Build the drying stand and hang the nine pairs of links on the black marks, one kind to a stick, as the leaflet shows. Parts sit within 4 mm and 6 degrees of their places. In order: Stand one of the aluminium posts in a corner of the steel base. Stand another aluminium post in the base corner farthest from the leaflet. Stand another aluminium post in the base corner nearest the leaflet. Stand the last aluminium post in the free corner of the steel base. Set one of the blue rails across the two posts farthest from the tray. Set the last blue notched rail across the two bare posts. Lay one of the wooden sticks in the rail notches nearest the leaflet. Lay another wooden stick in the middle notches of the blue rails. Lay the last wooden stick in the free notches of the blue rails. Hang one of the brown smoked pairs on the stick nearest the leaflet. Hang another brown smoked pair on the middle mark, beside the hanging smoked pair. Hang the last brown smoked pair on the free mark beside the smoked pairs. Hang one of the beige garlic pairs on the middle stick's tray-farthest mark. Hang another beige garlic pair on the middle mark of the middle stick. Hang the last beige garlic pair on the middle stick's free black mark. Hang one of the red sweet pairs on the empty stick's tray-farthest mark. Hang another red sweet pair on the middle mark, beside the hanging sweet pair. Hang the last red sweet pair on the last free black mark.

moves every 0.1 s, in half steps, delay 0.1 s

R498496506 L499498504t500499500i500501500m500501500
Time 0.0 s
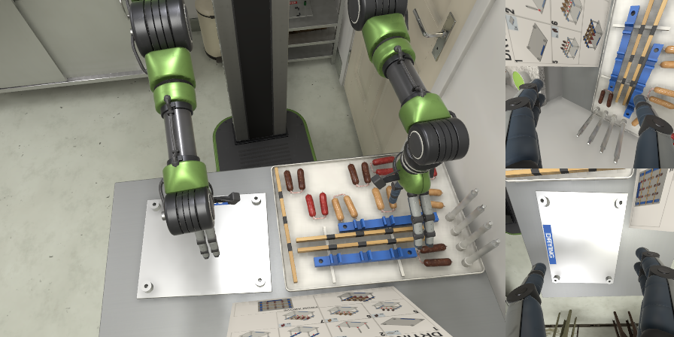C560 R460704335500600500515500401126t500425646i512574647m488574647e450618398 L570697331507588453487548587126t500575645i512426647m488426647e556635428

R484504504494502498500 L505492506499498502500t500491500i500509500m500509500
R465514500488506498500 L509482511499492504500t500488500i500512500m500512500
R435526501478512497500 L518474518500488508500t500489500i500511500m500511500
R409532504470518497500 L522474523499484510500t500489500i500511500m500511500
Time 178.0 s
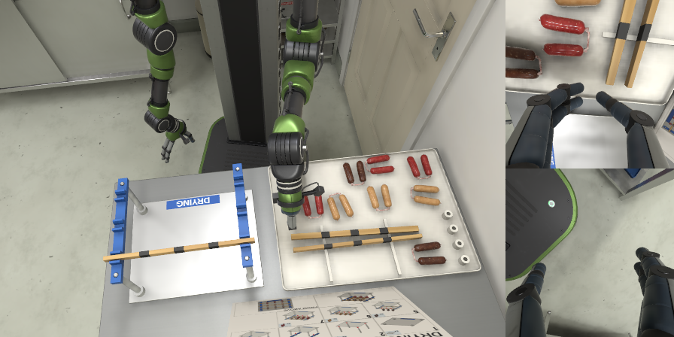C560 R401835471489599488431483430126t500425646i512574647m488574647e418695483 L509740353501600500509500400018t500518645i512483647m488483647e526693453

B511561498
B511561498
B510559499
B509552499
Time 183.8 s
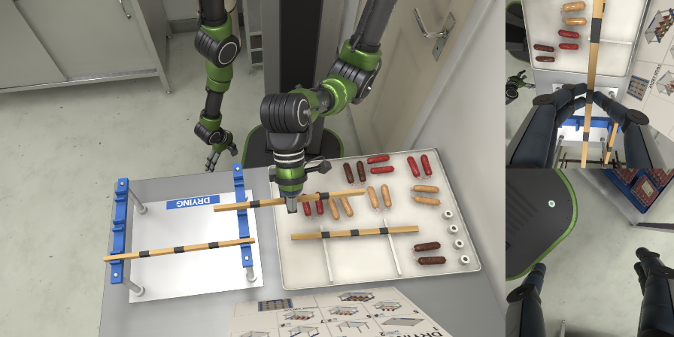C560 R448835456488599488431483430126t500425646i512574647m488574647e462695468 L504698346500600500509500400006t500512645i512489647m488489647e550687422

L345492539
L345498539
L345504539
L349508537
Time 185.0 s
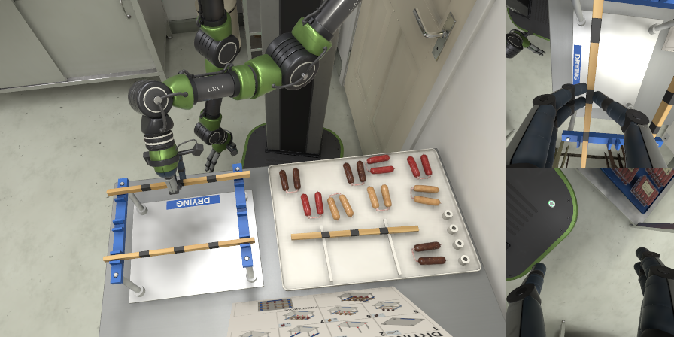C560 R448835456488599488431483430126t500425646i512574647m488574647e462695468 L440702361501600500511500401006t500512645i512489647m488489647e512665419

hold
hold
L504498502500500502500
hold
hold
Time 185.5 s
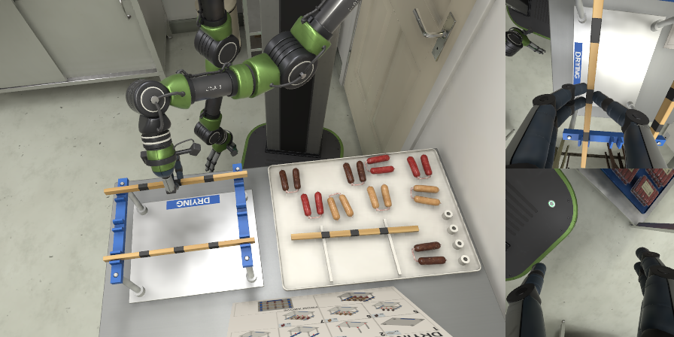C560 R448835456488599488431483430126t500425646i512574647m488574647e462695468 L439702361500600500511500401006t500512645i512489647m488489647e511664419

hold
hold
L502500500i500508496
L502506500504502498500
L502510500506502498500
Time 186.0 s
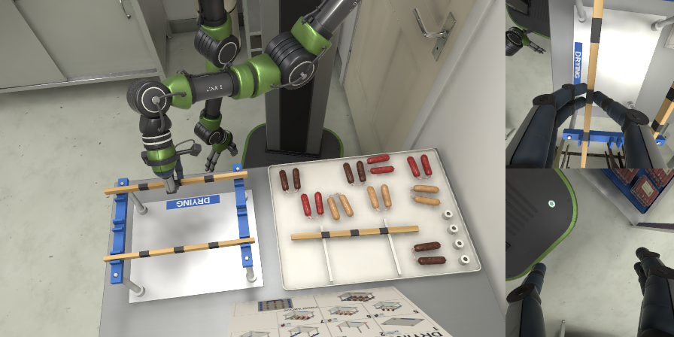C560 R448835456488599488431483430126t500425646i512574647m488574647e462695468 L439702361500600500511500401006t500512645i512489646m488489647e512665419

L502512500508502498500
L502512502508502498500
L502512502
L502510502
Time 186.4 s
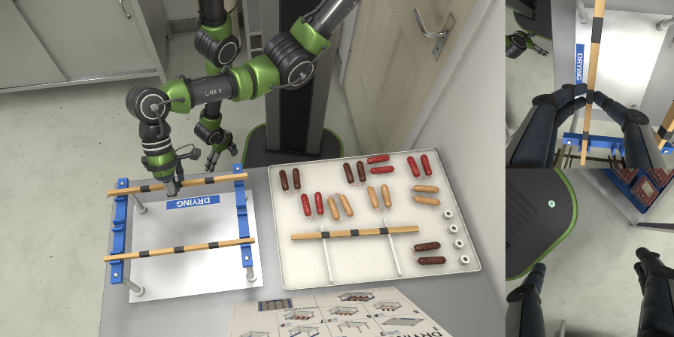C560 R448835456488599488431483430126t500425646i512574647m488574647e462695468 L439705361502600505509505401006t500512645i512489646m488489647e511663417

L502512502
L502512502
L502512502
L504512502
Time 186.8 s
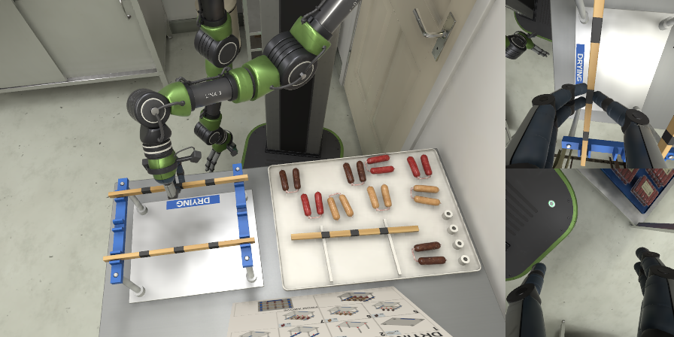C560 R448835456488599488431483430126t500425646i512574647m488574647e462695468 L439707361502600505509505401006t500512645i512489646m488489647e511663417

L504512502
L504514502
L502512502
hold
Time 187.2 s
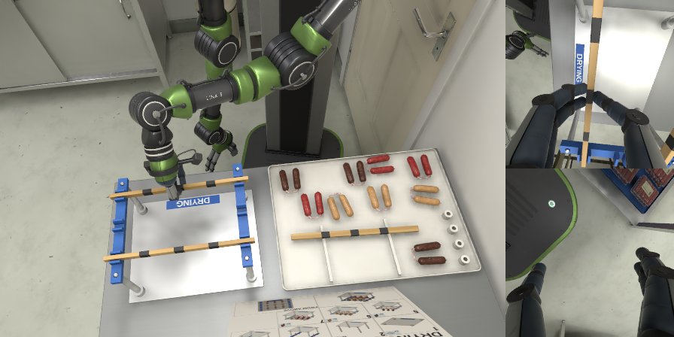C560 R448835456488599488431483430126t500425646i512574647m488574647e462695468 L439710361502600505509505401006t500512645i512489646m488489647e511664417

L502498502
hold
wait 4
L502480500
L502464498
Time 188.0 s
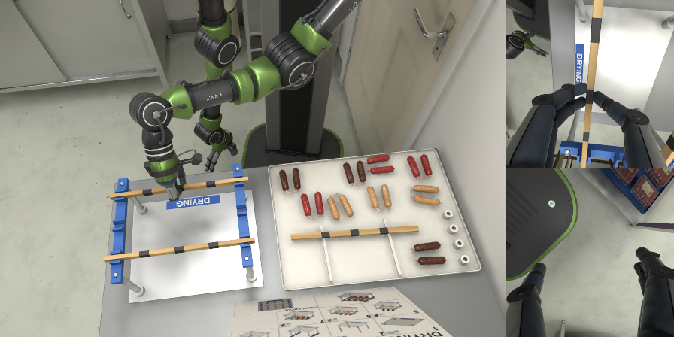C560 R448835456488599488431483430126t500425646i512574647m488574647e462695468 L439710361502600505509505401006t500512645i512489646m488489647e511664417

L504454482
L507460464502500500500
L509472444
L511486432
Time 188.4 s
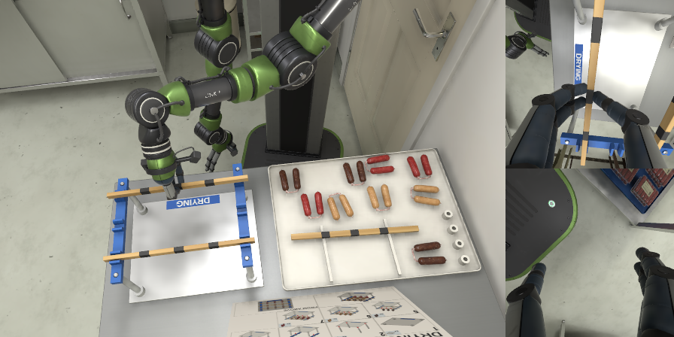C560 R448835456488599488431483430126t500425646i512574647m488574647e462695468 L439705359502600505509505401006t500512645i512489646m488489647e511662416

L511494430t500493498i500507498m500508497
L509498434
L507498448
L507498462
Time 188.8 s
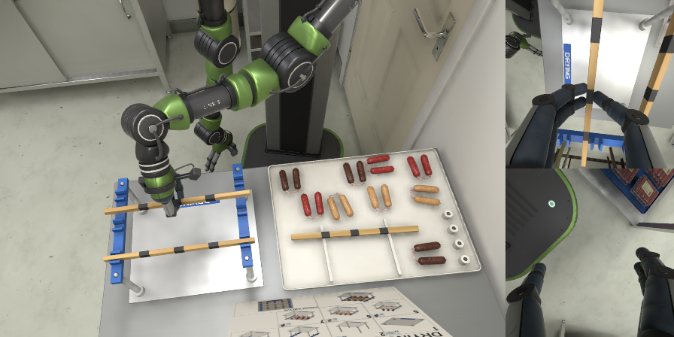C560 R448835456488599488431483430126t500425646i512574647m488574647e462695468 L441702346502600507509506401006t500512645i512489646m488489647e509656409

L506498478
hold
hold
hold
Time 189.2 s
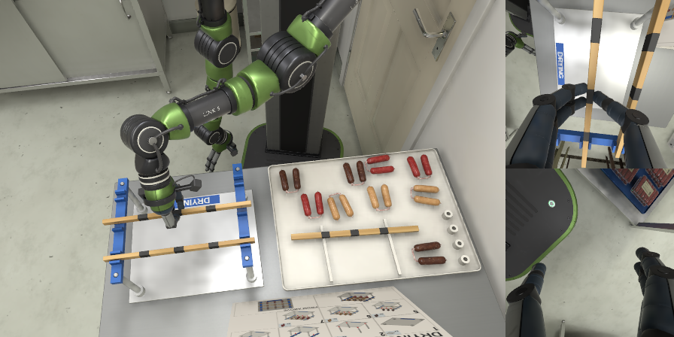C560 R448835456488599488431483430126t500425646i512574647m488574647e462695468 L441702341502600506509506401006t500512645i512489647m488490647e509652405

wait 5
L502500502
L502504504500500502500
L502508504
L502512504
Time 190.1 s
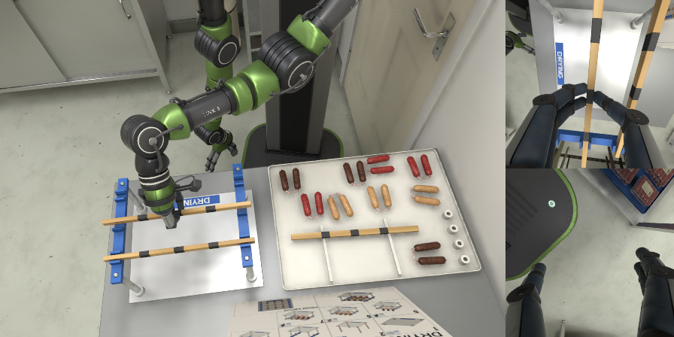C560 R448835456488599488431483430126t500425646i512574647m488574647e462695468 L441703341502600506509506401006t500512645i512489647m488490647e509653406

L502512504
L502512504
L502512502
L502512502
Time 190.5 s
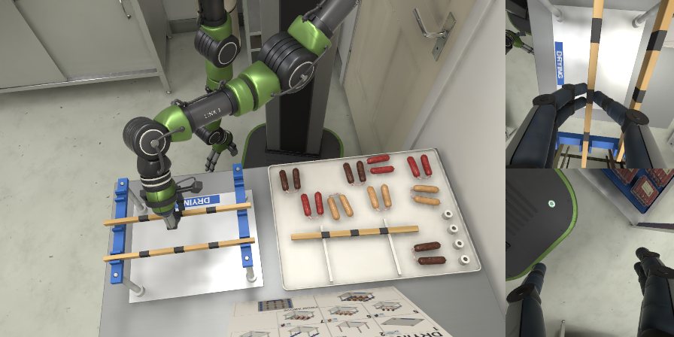C560 R448835456488599488431483430126t500425646i512574647m488574647e462695468 L441705341501600506509506401006t500512645i512489647m488490647e509653406

L502512502
L502512502
L504512502
L504512502
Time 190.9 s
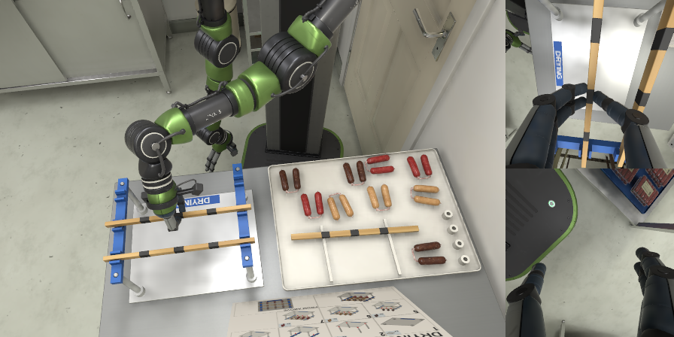C560 R448835456488599488431483430126t500425646i512574647m488574647e462695468 L441708341501600506509506401006t500512645i512489647m488490647e509653406

L504512502
L502510502
L502506502
L502498502
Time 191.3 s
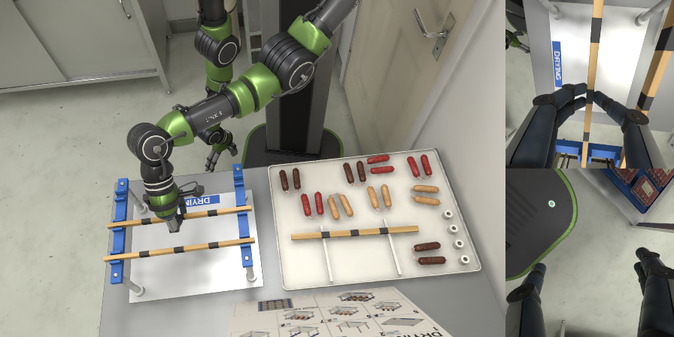C560 R448835456488599488431483430126t500425646i512574647m488574647e462694468 L441710341501600506509506401006t500512645i512489647m488490647e509654406

hold
hold
hold
hold
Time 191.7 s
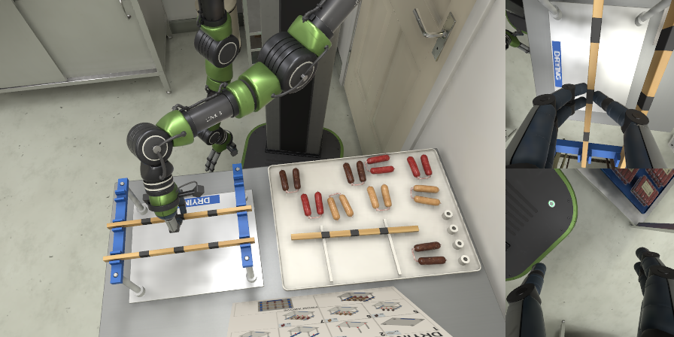C560 R448835456488599488431483430126t500425646i512574647m488574647e462695468 L441710341501600506509506401006t500512645i512489647m488490647e509653406

hold
Lt500496498i500504498m500504498
Lt500499500i500501500m500501500
Lt500501500i500499500m500499500
Lt500503500i500497500m500497500
Lt500504500i500496500m500496500
Lt500507500i500493500m500492500
Lt500507500i500492500m500492500
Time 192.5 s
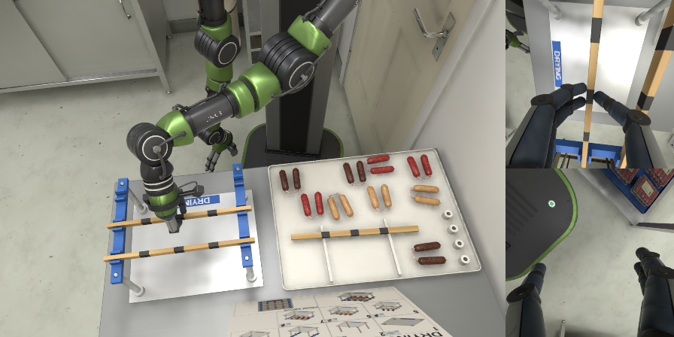C560 R448835456488599488431483430126t500425646i512574647m488574647e462695468 L441710341501600506509506401012t500515646i512487647m488487647e509654406

Li500494500
hold
hold
L504486502498498500500
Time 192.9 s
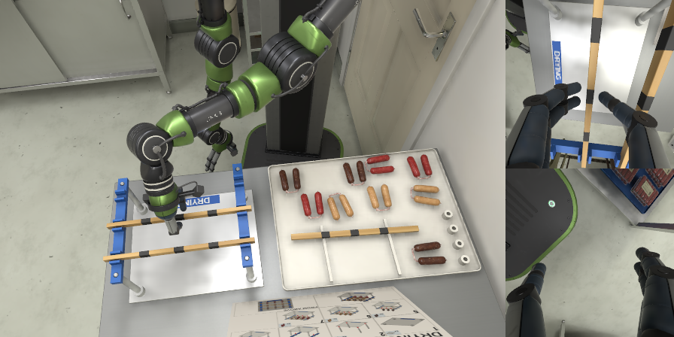C560 R448835456488599488431483430126t500425646i512574647m488574647e462695468 L441710341501600506509506401026t500522646i512479647m488479647e509654406

L506464502498494500500
L526448504498480500500
L564448505500460500500
L598462506500438500500
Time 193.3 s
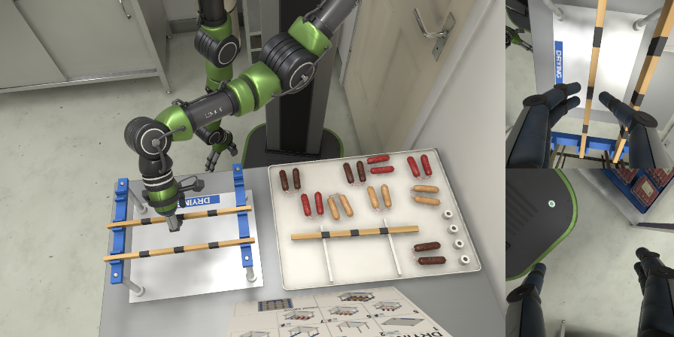C560 R448835456488599488431483430126t500425646i512574647m488574647e462695468 L443704341501600505516505401026t500522646i512479647m488479647e509654406

L618478506500424500500
L622490504500416502500
L618498502498414504500
L610504492490418510500
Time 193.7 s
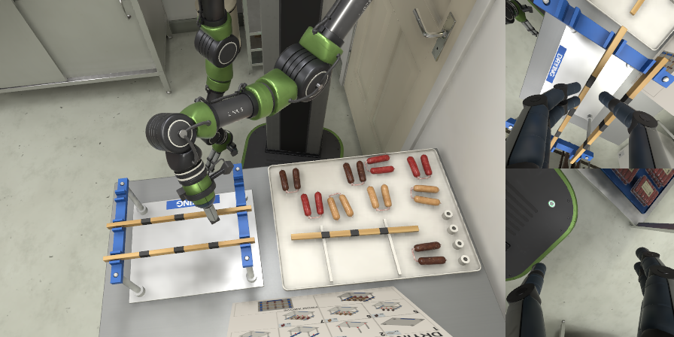C560 R448835456488599488431483430126t500425646i512574647m488574647e462695468 L462700342497600504556506417026t500522646i512479647m488479647e517663407

L602506480476424520500
L599510472467430529500
L602510476463434537500
L604512486465434541500
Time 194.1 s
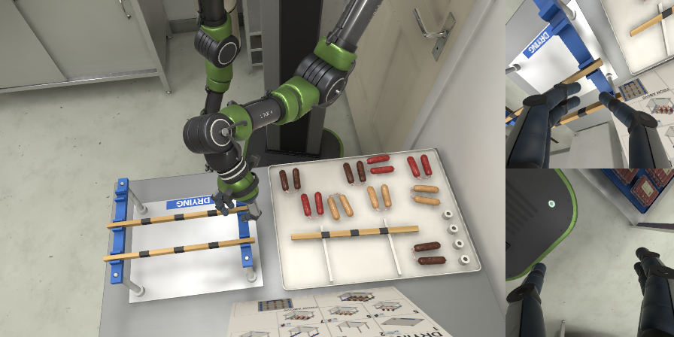C560 R448835456488599488431483430126t500425646i512574647m488574647e462695468 L479701338485598486586507449026t500522646i512479647m488479647e529673410

L600512494469434547500
L594514500475434548500
L586514504481434552500
L582514508487434554500
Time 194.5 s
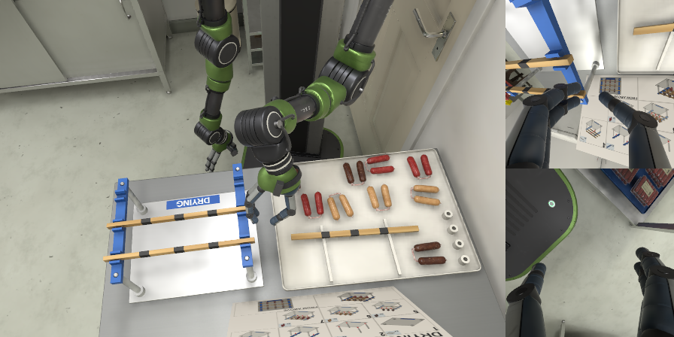C560 R448835456488599488431483430126t500425646i512574647m488574647e462695468 L493703336471588463595523479026t500522646i512479647m488479647e545685420

L576514513493434556500
L572514517497436556500
L566512519501436556500
L564512521505436556500
